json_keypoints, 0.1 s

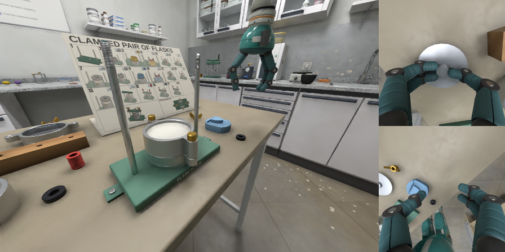R 435 -419 127, 1 0 -100, -51 -86 -1, 62, tips 0 -40 145, 12 39 146, -12 40 147. L 465 302 9, 0 1 -100, -12 -99 -1, 15, tips 0 19 129, 12 -14 131, -12 -14 130. Base. Head -32 24. Camera 184 -48 174, 78 -48 -41, -52 -85 0
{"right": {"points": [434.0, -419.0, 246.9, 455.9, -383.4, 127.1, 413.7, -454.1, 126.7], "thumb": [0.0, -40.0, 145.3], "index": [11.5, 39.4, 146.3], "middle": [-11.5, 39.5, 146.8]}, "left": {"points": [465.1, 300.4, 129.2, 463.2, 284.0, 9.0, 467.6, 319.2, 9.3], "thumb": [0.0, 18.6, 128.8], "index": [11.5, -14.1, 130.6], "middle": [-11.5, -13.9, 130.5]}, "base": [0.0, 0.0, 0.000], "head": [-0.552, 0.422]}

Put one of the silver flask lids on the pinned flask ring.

{"right": {"points": [434.2, -418.8, 246.7, 456.3, -382.9, 127.0, 413.7, -454.3, 126.5], "thumb": [0.0, -40.3, 145.3], "index": [11.5, 39.7, 146.3], "middle": [-11.5, 39.9, 146.9]}, "left": {"points": [465.2, 300.6, 135.2, 464.1, 291.4, 15.1, 466.7, 311.7, 15.2], "thumb": [0.0, 4.8, 121.0], "index": [11.5, -1.2, 123.4], "middle": [-11.5, -1.1, 123.6]}}
